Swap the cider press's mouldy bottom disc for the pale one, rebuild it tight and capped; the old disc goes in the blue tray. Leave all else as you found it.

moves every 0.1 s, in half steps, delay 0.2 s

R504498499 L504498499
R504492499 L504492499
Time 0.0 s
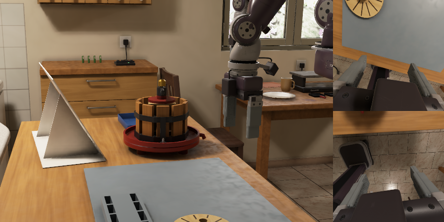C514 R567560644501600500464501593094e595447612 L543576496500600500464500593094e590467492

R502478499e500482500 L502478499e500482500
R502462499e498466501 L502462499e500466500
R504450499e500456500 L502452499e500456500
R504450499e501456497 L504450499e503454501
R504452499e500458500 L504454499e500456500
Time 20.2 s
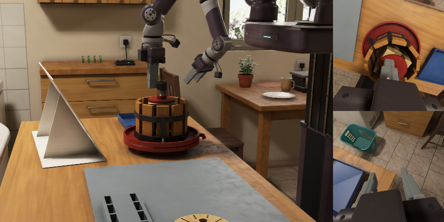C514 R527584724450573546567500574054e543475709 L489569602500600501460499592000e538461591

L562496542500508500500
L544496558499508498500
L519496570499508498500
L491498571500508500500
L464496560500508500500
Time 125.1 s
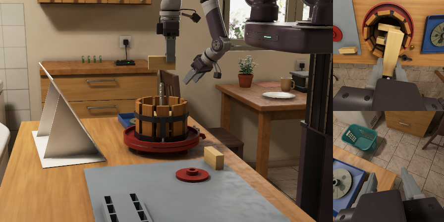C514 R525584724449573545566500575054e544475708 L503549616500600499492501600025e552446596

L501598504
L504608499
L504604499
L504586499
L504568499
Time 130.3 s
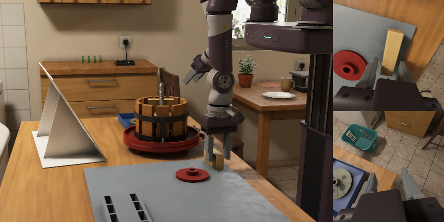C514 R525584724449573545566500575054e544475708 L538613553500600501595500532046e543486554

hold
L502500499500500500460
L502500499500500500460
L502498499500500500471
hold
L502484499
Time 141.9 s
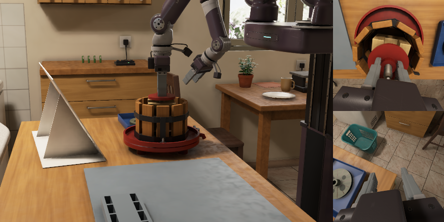C514 R525584724449573545566500575054e544475708 L496578611501600500495500600034e541468597

hold
hold
hold
L503498497500500500518
hold
hold
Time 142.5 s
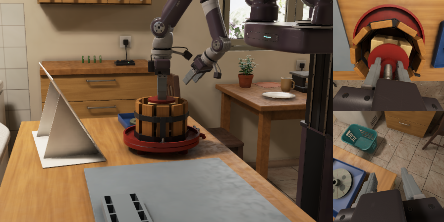C514 R525584724449573545566500575054e544475708 L496579611500600500495500600034e541470597

hold
L502486499
L502462499
L502436499
L504418499500498500500
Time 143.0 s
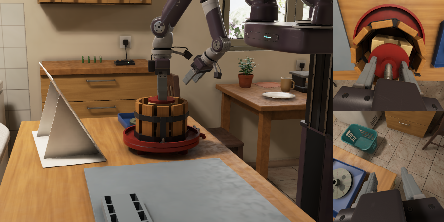C514 R525584724449573545566500575054e544475708 L496578610500600500495500600052e541469597

L510424505500494500500
L518450515500486500500
L530486530499474498500
L541518545499460498500
R502498499 L550540556500452500500
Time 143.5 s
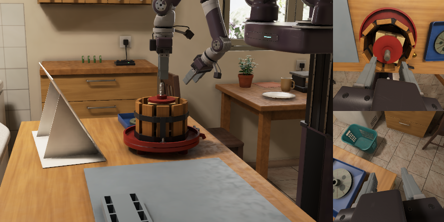C514 R525584724449573545566500575054e544475708 L498561612499600500489500599052e546456596

L556550561500448500500
L556556561502444499500
L554562557503442501500
L549568553503442501500
L545572548503442501500
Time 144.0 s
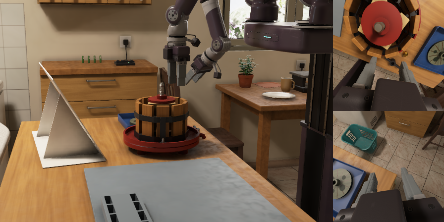C514 R525584724449573545566500575054e544475708 L510572627500600499447501585052e549461607

L538580542503440501500
L535586538501438502500
L534586535501438502500
L531582533503440501500
L527570528503448501500
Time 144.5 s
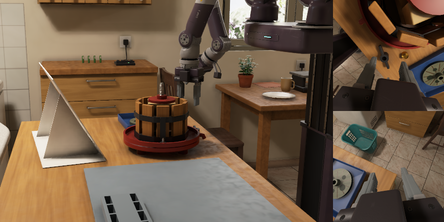C514 R525584724449573545566500575054e544474708 L521593640500600499410500543052e551476618

L520552520503462501500
L512532510503478501500
L505512502503490501500
hold
L502498499
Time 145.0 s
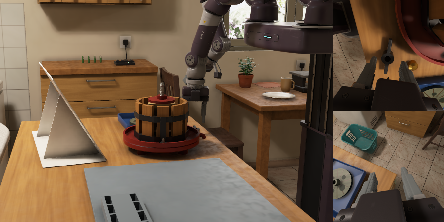C514 R525584724449573545566500575054e544474708 L527610647500600500400500503052e553492624

hold
L504512499500500500500
L504534499500498500500
L504548499500496500500
L504548499
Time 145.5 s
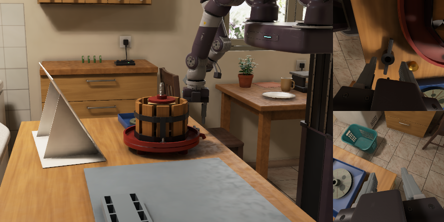C514 R525584724449573545566500575054e544475708 L528611647500600500400500502052e553493624

L502534499
L501514497
hold
hold
hold
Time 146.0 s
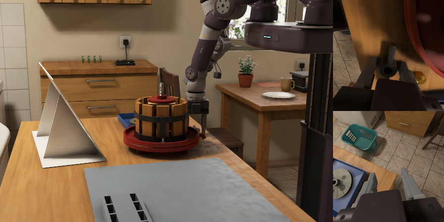C514 R525584724449573545566500575054e544474708 L528621647501600500400501500052e553503624

L502498499500500500460
L502498499500500500460
L502498499501500502460
L502498499501500502490
L502494499500500500490
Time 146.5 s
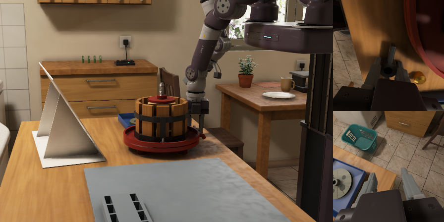C514 R525584724449573545566500575054e544475708 L528621647500600500400500500034e553503624

L502474499500500500490
L502446499
L501420497
L500404494
L491398486499502498500
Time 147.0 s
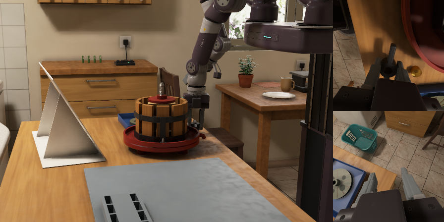C514 R525584724449573545566500575054e544475708 L528614647499600500400499500034e553497624

L484400478499504498500
L478402469499506498500
L474406463497506499500
L468412458
L462416454
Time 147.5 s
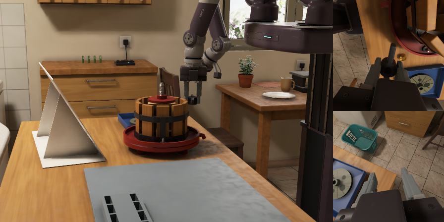C514 R525584724449573545566500575054e544475708 L524588642500600501400500503034e553473619

L457424445
L453430440
L449436435500498500500
L444444433500496500500
L443456431498496501500
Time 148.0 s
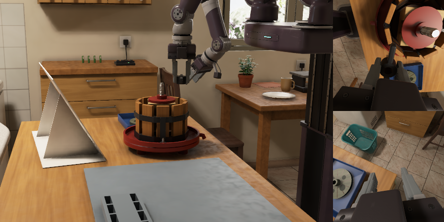C514 R525584724449573545566500575054e544475708 L512568628500600500400500504034e552458608

L446470432498496501500
L456482443498496501500
L468490458
L484494478
L497496492
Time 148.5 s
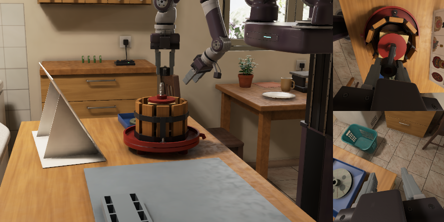C514 R525584724449573545566500575054e544475708 L498559612500600500400500500034e547455597

hold
hold
L501514497
L501530497
L501528497
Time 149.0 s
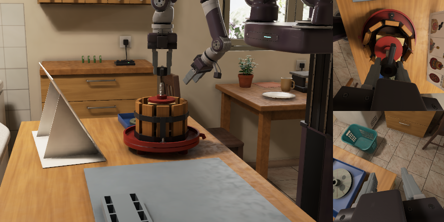C514 R525584724449573545566500575054e544475709 L496559611500600500400500500034e546455595

L502518499
L504514499
L506512498500506500500
L504506499500544500500
L502500499500584500500
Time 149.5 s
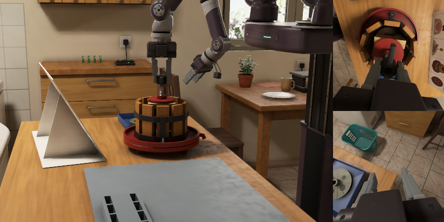C514 R525584724449573545566500575054e544475708 L496566611500600500400500501034e544460596

L502500499500602500500
L502500499500604500500
L502500499500606500500
L502498499500606500500
L502498499500606500500
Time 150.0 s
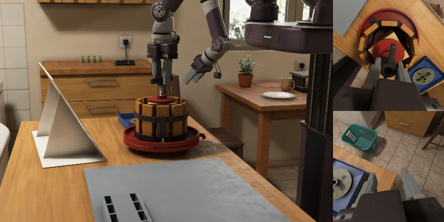C514 R525584724449573545566500575054e544475708 L496567611500600500432500573034e544461596

L502498499499604498500
L502498499499604498500
L502498499500598500500
L502498499500562500500
L502498499500522500500
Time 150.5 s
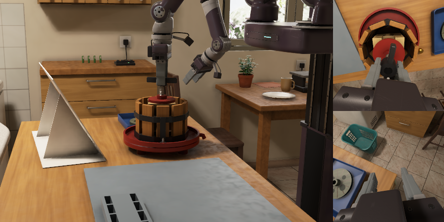C514 R525584724449573545566500575054e544475708 L496567611500600500524500597034e543461596

hold
hold
L502498499500500500519
hold
hold
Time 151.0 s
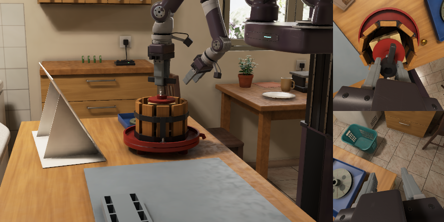C514 R525584724449573545566500575054e544475708 L496567611500600500542500591034e543461596

hold
L504494499
L504478499
L503460497
L495458491
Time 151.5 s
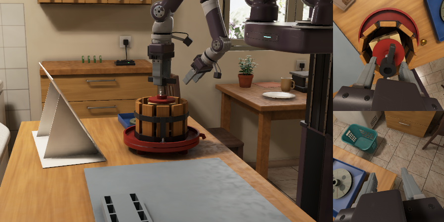C514 R525584724449573545566500575054e544475708 L496567611500600500542500591053e543461596

L486468486500500500460
L472482476500500500460
L463496469500498500464
L467510474
L481522483500500500500
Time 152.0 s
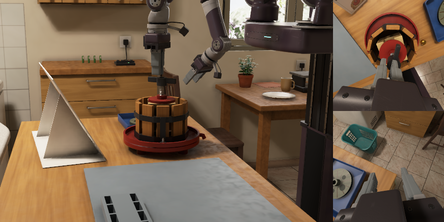C514 R525584724449573545566500575054e544475708 L492559607500600500542500591011e544457594

L493528492
L500528500
L495516521
L490504542
L499500558
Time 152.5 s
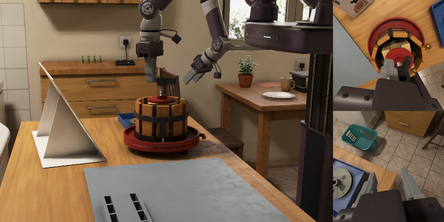C514 R525584724449573545566500575054e544475709 L487565605500600500541500591000e540464592

L517500566
L541500560
L562500544
L574498516
L578500487
